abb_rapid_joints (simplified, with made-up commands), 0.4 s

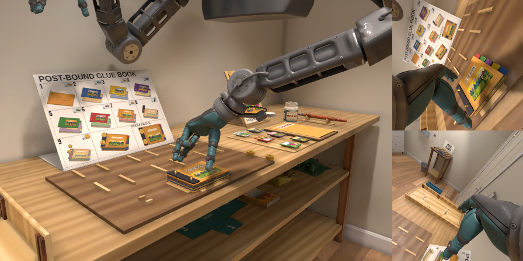R joints 33 23 -14 126 23 -114 26, 506 -214 432, 0 0 -100, 100 0 0, 96, tips 15 -12 123, 21 106 124, 4 106 125, -13 107 122. L joints 38 52 -92 115 19 -27 -19, 355 89 70, 51 1 -86, 12 99 8, 96, tips 15 12 123, 23 -107 124, 6 -107 125, -10 -40 66. Torso joints 593. Base. Camera 883 596 333, -71 -67 -24, -69 73 0
T_ROB_R: MoveAbsJ [33.3,22.6,-14.0,125.6,23.0,-114.3,26.3], v10, fine, tool0;
T_ROB_R: g_MoveTo 96.0;
T_ROB_R: Set_thumb [14.9,-12.0,123.1];
T_ROB_R: Set_index [21.1,105.6,124.2];
T_ROB_R: Set_middle [3.9,106.3,125.3];
T_ROB_R: Set_ring [-12.6,106.7,121.6];
T_ROB_L: MoveAbsJ [38.2,52.4,-92.4,115.1,19.2,-27.0,-19.2], v10, fine, tool0;
T_ROB_L: g_MoveTo 96.0;
T_ROB_L: Set_thumb [15.3,11.6,123.1];
T_ROB_L: Set_index [23.3,-107.0,123.7];
T_ROB_L: Set_middle [6.3,-106.9,125.1];
T_ROB_L: Set_ring [-10.0,-40.3,65.8];
Set_torso [593.2];
Set_base [0.0,0.0,0.0];

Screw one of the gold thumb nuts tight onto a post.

T_ROB_R: MoveAbsJ [33.2,22.6,-13.9,125.8,23.0,-114.3,26.4], v10, fine, tool0;
T_ROB_L: MoveAbsJ [31.3,52.8,-88.0,118.5,11.8,-31.8,-12.1], v80, fine, tool0;
T_ROB_L: g_MoveTo 76.7;
T_ROB_L: Set_thumb [15.3,-4.0,124.0];
T_ROB_L: Set_index [23.3,-90.0,125.0];
T_ROB_L: Set_middle [6.5,-94.6,125.0];
T_ROB_L: Set_ring [-10.1,-40.2,65.7];
